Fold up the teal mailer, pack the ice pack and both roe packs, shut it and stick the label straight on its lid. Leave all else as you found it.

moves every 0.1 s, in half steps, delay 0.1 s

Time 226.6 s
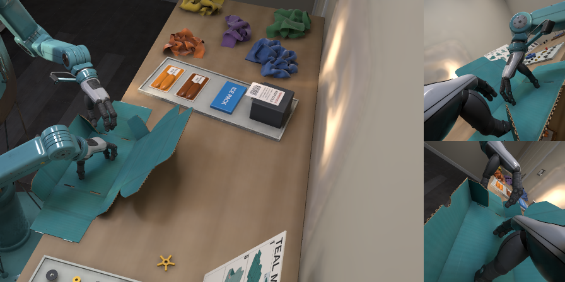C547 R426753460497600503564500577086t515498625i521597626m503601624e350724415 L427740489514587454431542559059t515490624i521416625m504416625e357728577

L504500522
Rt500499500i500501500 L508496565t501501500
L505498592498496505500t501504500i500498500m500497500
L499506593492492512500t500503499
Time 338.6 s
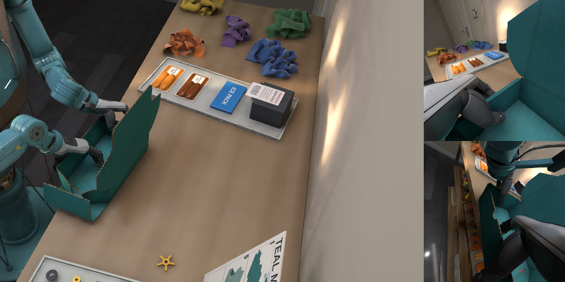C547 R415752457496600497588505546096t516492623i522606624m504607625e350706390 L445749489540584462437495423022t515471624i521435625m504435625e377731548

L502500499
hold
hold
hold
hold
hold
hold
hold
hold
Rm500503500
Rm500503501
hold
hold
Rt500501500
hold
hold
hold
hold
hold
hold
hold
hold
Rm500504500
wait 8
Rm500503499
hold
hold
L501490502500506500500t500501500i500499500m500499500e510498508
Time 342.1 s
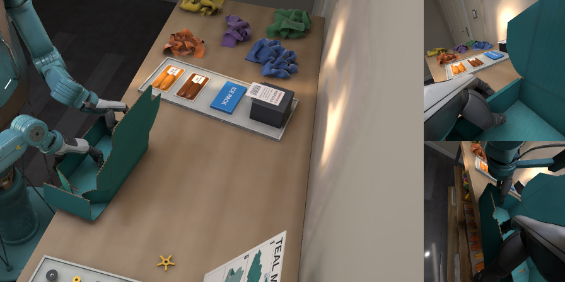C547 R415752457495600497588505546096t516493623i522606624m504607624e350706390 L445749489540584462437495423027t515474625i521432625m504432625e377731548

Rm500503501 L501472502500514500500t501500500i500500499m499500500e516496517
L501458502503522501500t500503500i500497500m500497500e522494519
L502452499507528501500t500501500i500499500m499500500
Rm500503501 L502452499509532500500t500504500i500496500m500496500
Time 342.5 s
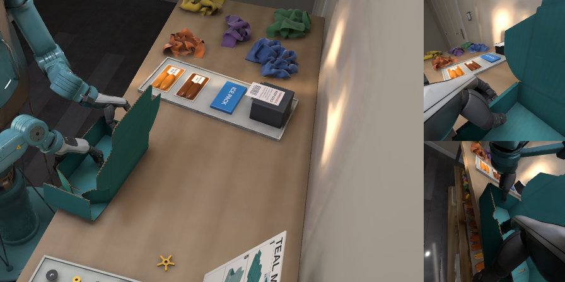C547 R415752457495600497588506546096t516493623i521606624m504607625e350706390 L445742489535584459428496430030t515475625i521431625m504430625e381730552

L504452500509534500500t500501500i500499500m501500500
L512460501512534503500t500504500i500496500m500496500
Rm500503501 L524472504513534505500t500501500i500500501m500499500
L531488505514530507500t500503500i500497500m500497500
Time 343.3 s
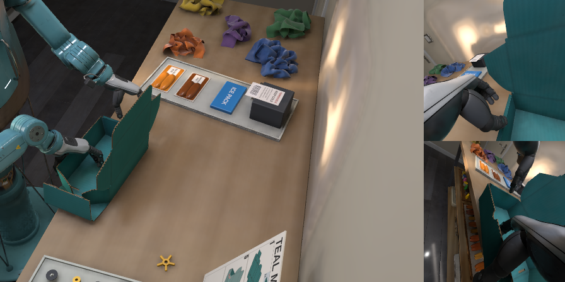C547 R415752457496600497588505547096t516493623i521606624m504606625e350706390 L451734491512593465406499465039t515480624i521426625m504426625e394724558

L500524500
L500526500
Rt499498501
Rt499496501m500502500 L504524498t497501500
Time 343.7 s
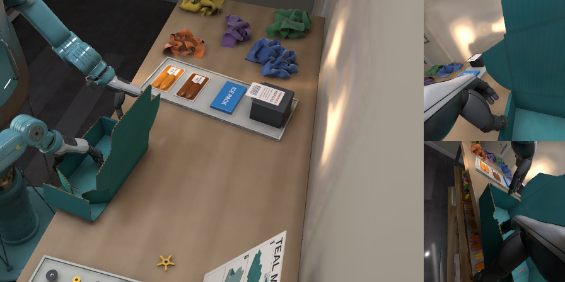C547 R414752457496600497588505546096t516493623i521606624m504607625e350706390 L451735491512592464406499467040t517480624i521426625m504426625e393724559

Rt499496500
Rt500497500 Lt496500500
hold
hold
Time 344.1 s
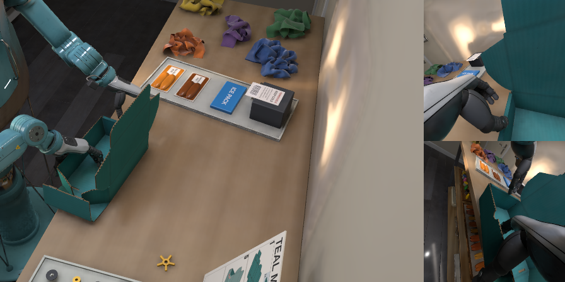C547 R414752457496600497588505547096t515489623i522606624m504607625e350706390 L451735491512592464406499467041t517481624i521426625m504426625e394724559

Rm501501501 Lt495499501
hold
Lt495499501
Rt500501500 Lt495499500
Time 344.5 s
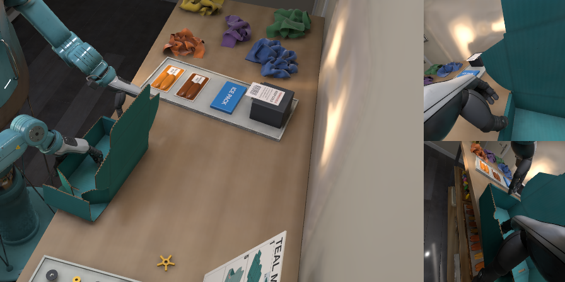C547 R414752457496600497588505546096t515487623i521606624m504607625e350706390 L452735491512592464406499467040t517481625i521426625m504426625e394724559

Lt494499500
hold
hold
Lt494499500
hold
hold
Lt494499500
Lt493499500
Rm500501500
hold
hold
Rm500500501 Lt493498499
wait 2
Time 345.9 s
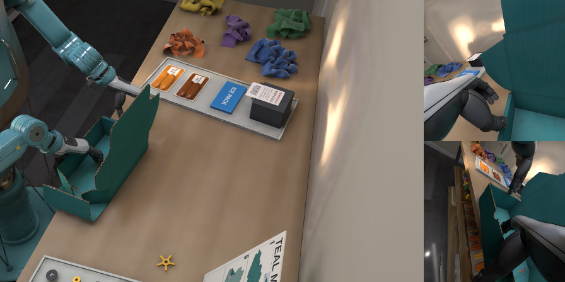C547 R415752457495600497588505547096t515488623i522606624m504607625e350706390 L452735491512592463406499467040t516481625i521426625m504426625e394724559

hold
hold
hold
hold
hold
hold
Rm500499502
Lt493499500
hold
hold
hold
hold
hold
hold
hold
Rm500500501
Rm500500501
Rm500501500
Rm500501500
Rm500500499
Rm500500501
Rm500500501
hold
hold
Rm500499501
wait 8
R501490497498510505500 L491502491506510499500
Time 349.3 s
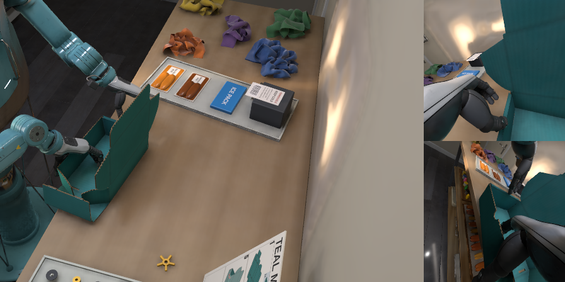C547 R415752457495600497588505547096t515488623i522606624m504607625e350706390 L452735491512592463406499466040t515481624i521426625m504426625e394724559

R502464499500520504500 L482482480511522499500
R502436499504526498500 L475478470512530497500t494501500
R496424495506528495500 L471484465510534498500t502501500
R492424493506528495500 L470494463511536499500t505501500
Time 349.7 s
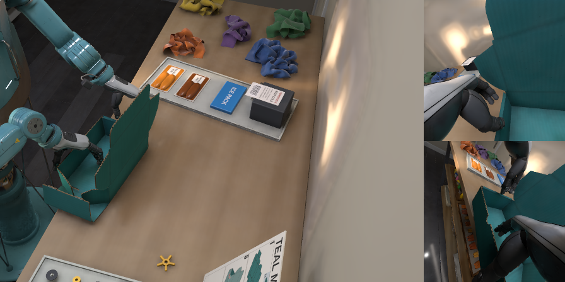C547 R415743457496600500594504533096t515488623i521606624m504606626e351705390 L448732487506595468402501482039t509479624i521426625m504426625e397722557

R496430491507530497500t500501501i500498501m500499500e510486493 L472498464512536501500t506501500
R500448480505530497500t500500501i500499500m500500499 L473500466512536501500
R505470467501532497500t500501501i500498501m500499500 L475502470512538501500
R508486459497532499500 L480508476509538500500
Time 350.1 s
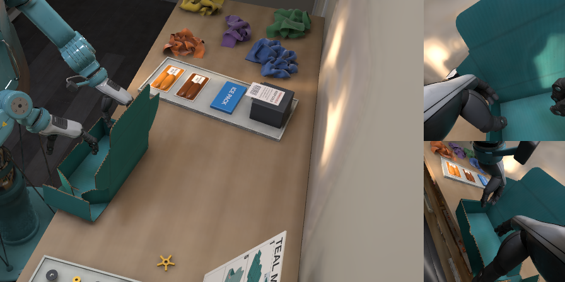C547 R414730454499600505599500512096t515488623i521604625m504605625e352703389 L441731480499597476400501509040t515480624i521426625m504426625e400720555

R510492456497532499500t500502501 L487514482509536500500e515488513
R512494455496532502500m500499500 L491522486507536501500
R513496452496532502500i500499500m500498499 L494524492506538499500
R514496454497530499500t500501500 L496530495506538499500
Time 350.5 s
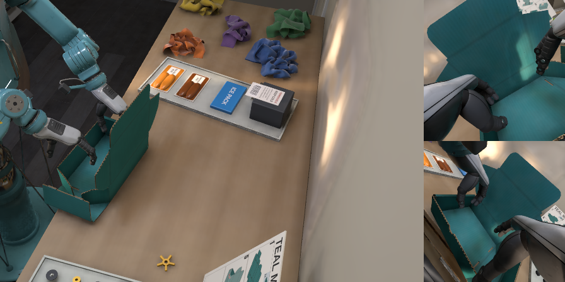C547 R416728444500600503599500488096t515490624i521604625m504604626e352702388 L438735476493598484407499536040t515480624i521426625m504426625e402718558

R513496452497532499500t500501501m500499500 L498530496506538499500
R515496451496532500500i500499500m500499500 L500532496507536501500
R516500453496530500500 L500532496506536499500
R513520465498522501500 L503532497506538499500
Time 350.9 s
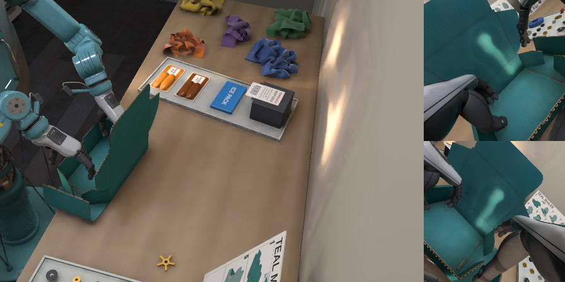C547 R419727434501600501594499466096t515491624i521602625m504603625e351702388 L438741475490599491420497560040t515480624i521426625m504426625e404716561

R507540477498514501500 L503534497506538499500
R501550488 L502536495504536500500
R499552494 L500538496504534500500
R499550498499500498500e484510499 L501536497504524500500
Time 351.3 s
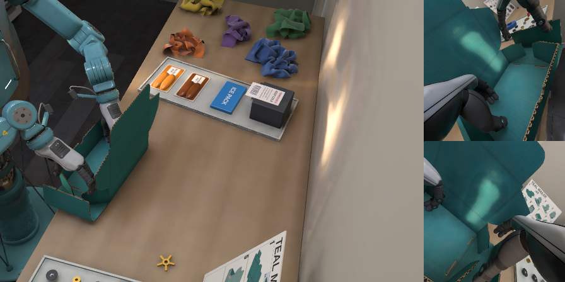C547 R421734430500600500590500457095t516492624i521601625m504602625e349704388 L438748475489599498437495577040t515480624i521426625m504426625e406715562

R500544500t499502500i500497500m500497500 L500534500503512501500
R502528510t500504501i500496501m500498500 L500520500
R507512521t500510502i500493501m500496500
R512504530t500504500i500499500m500496500 Lm500497501
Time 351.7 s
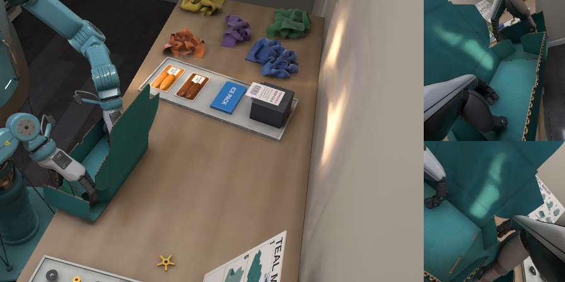C547 R421742430501600499590499457091t515494624i521599625m504600625e347706389 L438753474489599501446494584039t515480624i521426625m504428624e407714562

R513502534t500509502i500494501 Lm500497502
R516502539t501518501i500489501m500493501 Lm499496502
R518502540t501521500i500485501m500493500
R513500529t501514499i500490500 Lm499495502
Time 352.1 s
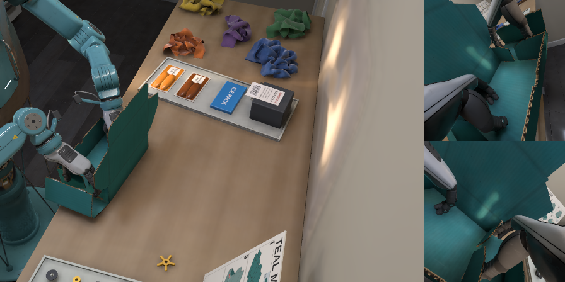C547 R424743438501600499590499457068t514509627i521589627m504594626e353709396 L438753474490599500446494584039t515480624i521426625m504428624e407714562

Rt501502499i500499500m500498500 Lm500495503
Rt501492500i500506500m500502500 L499512503i500500501m500494503
Rt500488500i501508499m500503500
Rt500488500i501508499m500504500 Lm500493503
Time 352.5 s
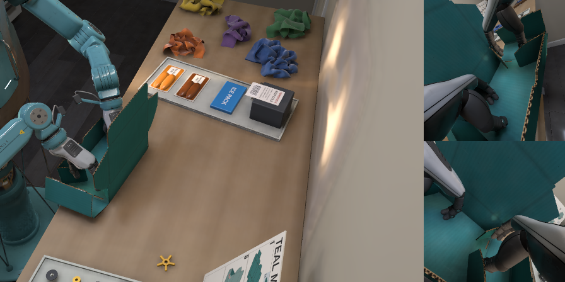C547 R425743440501600499590499457056t515516626i520584627m504591625e354709397 L438753474490599500446494584039t515480624i521426625m504428624e407714562

Rt500490499i501507499 Li500499500m500493503
Rt501492499i500506499m500502500 Lm500492503
Rt501493499
Ri500504500m500501500 Lm500491503
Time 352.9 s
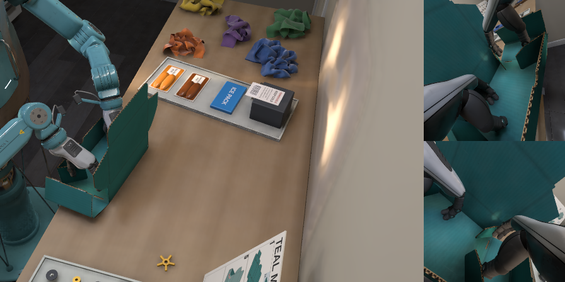C547 R425743440501600499590499457074t515504625i521592626m504595625e354709397 L438752474490599500446494584038t515480624i521426626m504428624e407714562

Rt500495500m500501500
Lm500490504
Rm500501500
Ri500502499 Lm499489504
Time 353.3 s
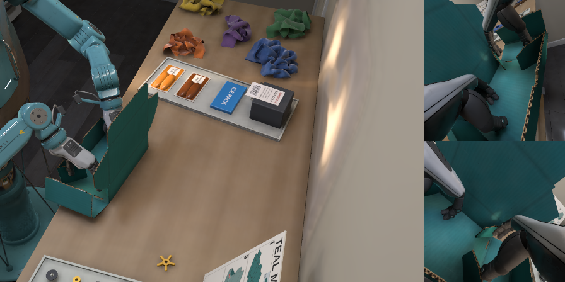C547 R425743440501600499590499457080t514500625i521594626m504595625e354709397 L438752474490599500446494584039t515480624i521426626m504428625e407714562

R503500501t501501500i500500499e495510509
Rt501503500i500499500m500499500e482534528 Lm499488503
Re474552548
Rt501500500i501501500e470556558 L499514503
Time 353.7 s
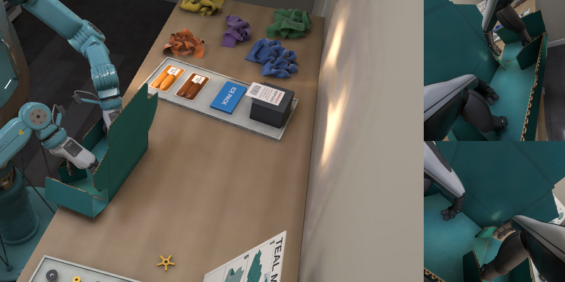C547 R425743440501600500590499457077t515502625i520593626m504595625e351715402 L438752474490599500446494584039t515480624i521425626m504428625e407714562

Rt501498500i501502500e469554567 Lm500487503
Rt501497500m500501500e470550573
Rt501497500e473544579
Rt500497499e475536580 Lm500486503
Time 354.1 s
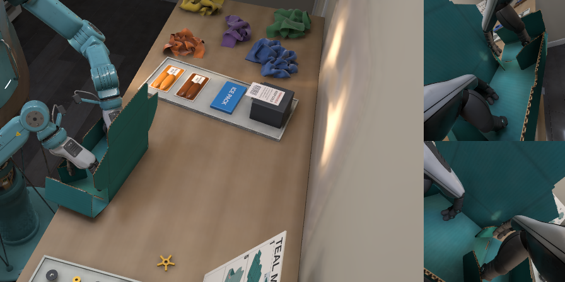C547 R425743440501600500590499457079t515501625i521594626m504595625e346723413 L438752474490599500446494584039t515480624i521425626m504427625e407714562

R500502500e483522554 Lm500486504
Rt500500499e493508523
Rt501499500
Lm500486504
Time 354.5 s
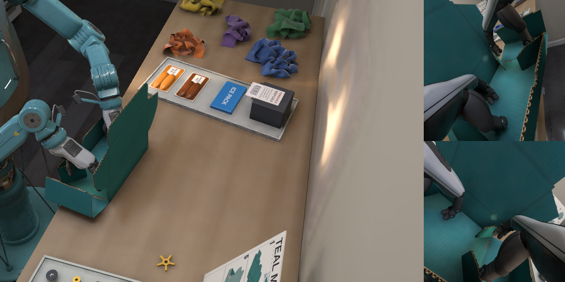C547 R425743440501600499590499457080t515500625i521594626m504596625e343728424 L438752474490599500446494584039t515480624i521425626m504427625e407714562

hold
Rt501498500i500501500 Lm500485503
R503502503i500502500m500501500
R503500507t501497500e507496492
R505500511t501494500i500506500m500505500e510494489 Lm500484504
R505500511t501494499e510494489
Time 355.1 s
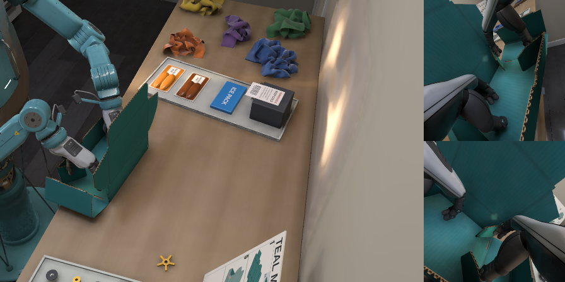C547 R425743441501600499590499457082t514499625i521595626m504596625e343728423 L438752475490599500446494584039t515480624i521425626m504427625e407714562

R503502507t501494499i501506499e508496494
Rt502495499
R502502499t502495499i501504499 Lm500484504
Rt501498500i501504499m500499500
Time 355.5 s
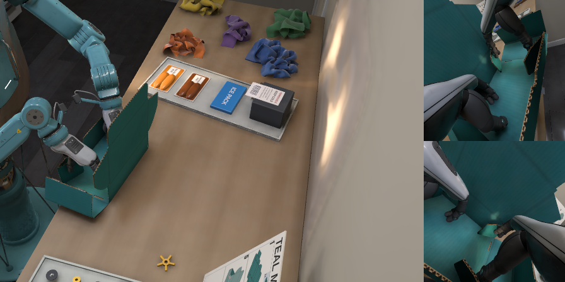C547 R425743442501600499590499457092t514493624i521601626m504601625e345727421 L438752475490599500446494584039t515480624i521425626m504426625e407714562

R499500494t500502500i500499500m500498500 Lm500483504
R495496485t500503500i500498500m500497500e497494479
R492490477t500503500i500498500m500496500e496492473
R492484477503500501500i500501499m500496500 Lm499484503
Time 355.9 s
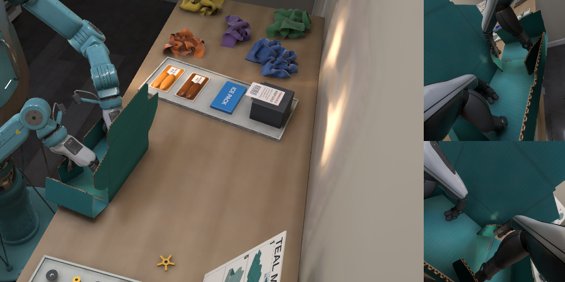C547 R425742441501600499590499457089t515495625i521597627m504599625e344726420 L438752475490599500446494584040t515480624i521425626m504425626e407714562

R494464478506502499500i500499498m500496500
R494438478509502496500t500497500i500503499m500499500
R493432470515500493500t501508501i500499500m500496500
R491448462519500493500t501524501i500490501m500490499
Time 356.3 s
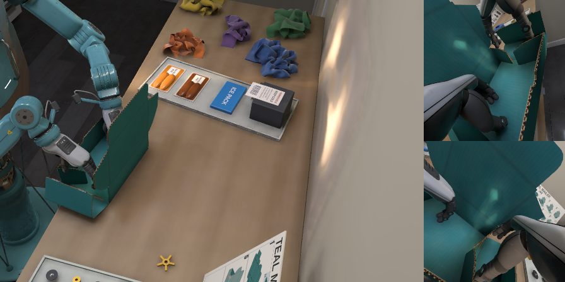C547 R423732436504600504590499456084t515496625i521596627m504595625e345725415 L438752475490599500446495584040t515480624i521425626m504425626e407714562

R491468456523502492500t501533500i500482502m500487499
R489480452524502491500t500492498i501505498m500499500 Lm500485503
R488490446526502490500t500486498i501506498m500500501
R486500441531502490500t499493498i500498498m500496501
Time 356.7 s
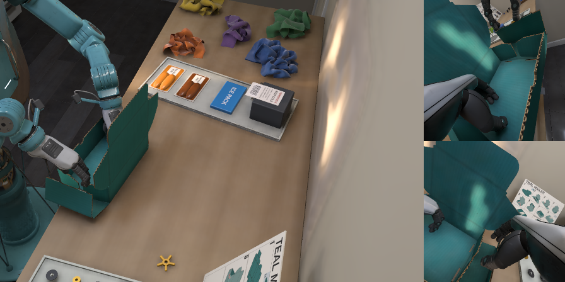C547 R420725427510597521590500456059t515513626i521588627m504586625e338725411 L438752475490599500446495584040t515480624i521425626m504425626e407714562

R484516437533500491500t500501498i500493498m500498500
R485532434533500491500t500503499i500495499m500499500
R489556443529502496500
R494578459522502499500
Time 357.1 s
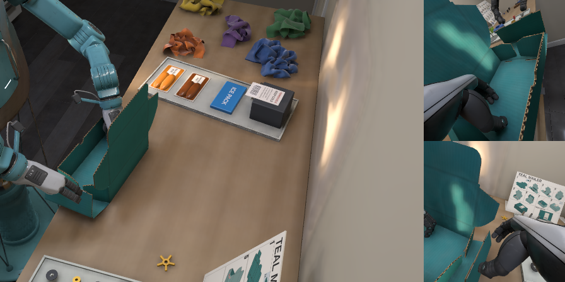C547 R417728417516590541590504456060t515509624i521584625m504584625e329726408 L438752475490599500446495584040t515480624i521425626m504425626e407714562

R496566478513502500500
R498532492
hold
hold
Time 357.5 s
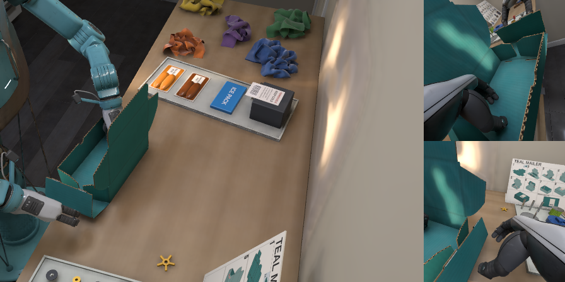C547 R416739412517585551589509456061t515509624i521585625m504585625e322728410 L438752475490599500446495584040t515480624i521425626m504425625e407714562

R505538502499500489500t500501500i500499500m500499500 Lm500485502
R507570506499502478500m500499500
R507568515500502480500t500505500i500497500m500498500
R511542524500502487500t500501500i500499500m500499500
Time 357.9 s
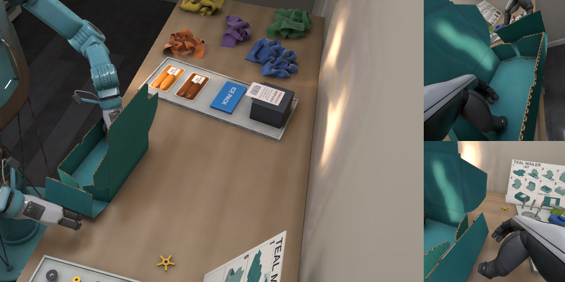C547 R417746412523583550590502456060t515509624i521584625m504584625e317729414 L438752475490599500446494584040t515480624i521425626m504425625e407714562

R514518525500502496500 Lm499486503
R511500519502502504500
R509488514503500505500
R507486510503500505500 Lm500487504
